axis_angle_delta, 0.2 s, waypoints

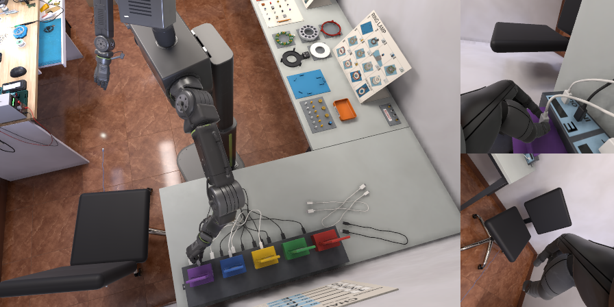R 337 -341 1039, 39 -18 -90, 42 91 0, 15, tips 13 20 105, 13 59 105, 6 37 62, -8 34 55, -18 33 50. L 328 587 890, 20 60 -77, -96 28 -2, 3, tips 14 -27 104, 13 -47 105, 6 -38 53, -9 -36 47, -18 -35 43. Base. Camera 199 667 2103, -18 -33 -93, -86 50 -1

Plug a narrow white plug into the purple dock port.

right position: 0.0 0.0 0.0; thumb: 0.0 0.0 0.0; index: 0.0 0.0 0.0; middle: 0.0 0.0 -0.1; ring: 0.0 0.0 0.0; little: 0.0 0.0 -0.1
left position: -0.1 0.3 0.0; rotation: 0.75 -0.63 -0.20 0.1; gripper: 0.0; thumb: -0.1 -2.1 -0.8; index: 0.4 2.1 -1.0; middle: 0.0 0.1 0.0; ring: 0.0 0.0 0.0; little: 0.0 0.1 0.1
base: 0.0 0.0 0.0
